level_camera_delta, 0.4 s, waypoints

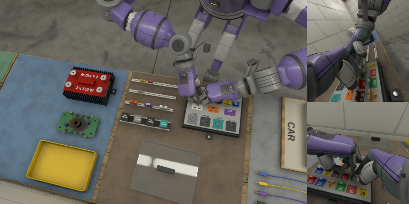R 103 781 327, 46 87 -16, -32 0 -95, 0, tips 15 38 124, 17 53 126, 7 45 63, -10 43 55. L 119 772 324, -36 93 4, 93 36 12, 0, tips 21 -44 81, 17 -47 124, 6 -43 74, -10 -40 66. Base. Camera 827, -9 92 38, 100 9 0

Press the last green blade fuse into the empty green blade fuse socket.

R500500499t501508498i501492498m500500500r500500500 L501511501501500498500t500500500i500498500m500500499r500500500 B500500500
